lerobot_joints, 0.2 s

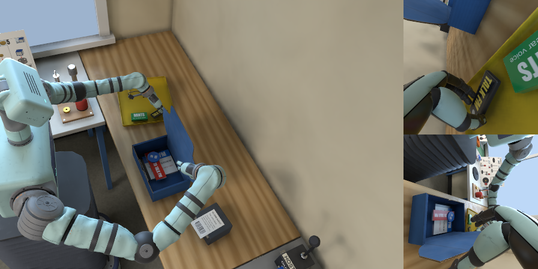R joints 66 42 -33 75 141 -109 -66, 543 -117 274, 34 32 -88, -70 72 0, 81, tips 13 -10 103, 18 89 104, 3 90 105. L joints 26 41 -4 66 94 -67 -71, 561 400 26, 40 13 -91, -43 90 -5, 28, tips 12 -18 104, 17 -60 105, 3 -58 105. Torso joints 279. Base. Camera 258 -706 1376, 27 54 -80, 95 -30 12
{"right_j1.pos": 66.3, "right_j2.pos": 41.5, "right_j3.pos": -33.3, "right_j4.pos": 75.3, "right_j5.pos": 140.5, "right_j6.pos": -109.5, "right_j7.pos": -66.2, "right_grip.pos": 100, "right_thumb_x.pos": 12.7, "right_thumb_y.pos": -10.5, "right_thumb_z.pos": 103.3, "right_index_x.pos": 17.8, "right_index_y.pos": 89.1, "right_index_z.pos": 104.2, "right_middle_x.pos": 3.4, "right_middle_y.pos": 89.7, "right_middle_z.pos": 105.3, "left_j1.pos": 25.8, "left_j2.pos": 40.9, "left_j3.pos": -3.6, "left_j4.pos": 66.0, "left_j5.pos": 94.3, "left_j6.pos": -66.7, "left_j7.pos": -70.8, "left_grip.pos": 35, "left_thumb_x.pos": 11.8, "left_thumb_y.pos": -18.0, "left_thumb_z.pos": 104.4, "left_index_x.pos": 17.3, "left_index_y.pos": -59.9, "left_index_z.pos": 105.4, "left_middle_x.pos": 2.8, "left_middle_y.pos": -57.7, "left_middle_z.pos": 104.6, "t1.pos": 279.3, "forward.pos": 0.0, "left.pos": 0.0, "turn_left.pos": 0.0}

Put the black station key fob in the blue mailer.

{"right_j1.pos": 66.2, "right_j2.pos": 41.6, "right_j3.pos": -33.3, "right_j4.pos": 75.6, "right_j5.pos": 140.5, "right_j6.pos": -109.4, "right_j7.pos": -66.1, "right_grip.pos": 100, "right_thumb_x.pos": 12.6, "right_thumb_y.pos": -10.3, "right_thumb_z.pos": 103.3, "right_index_x.pos": 17.8, "right_index_y.pos": 89.0, "right_index_z.pos": 104.3, "right_middle_x.pos": 3.4, "right_middle_y.pos": 89.6, "right_middle_z.pos": 105.3, "left_j1.pos": 25.0, "left_j2.pos": 44.1, "left_j3.pos": -4.0, "left_j4.pos": 72.9, "left_j5.pos": 95.3, "left_j6.pos": -69.5, "left_j7.pos": -63.9, "left_grip.pos": 17, "left_thumb_x.pos": 12.8, "left_thumb_y.pos": -25.0, "left_thumb_z.pos": 103.4, "left_index_x.pos": 17.3, "left_index_y.pos": -52.9, "left_index_z.pos": 104.4, "left_middle_x.pos": 3.1, "left_middle_y.pos": -54.8, "left_middle_z.pos": 103.8, "t1.pos": 279.4, "forward.pos": 0.0, "left.pos": 0.1, "turn_left.pos": 0.0}
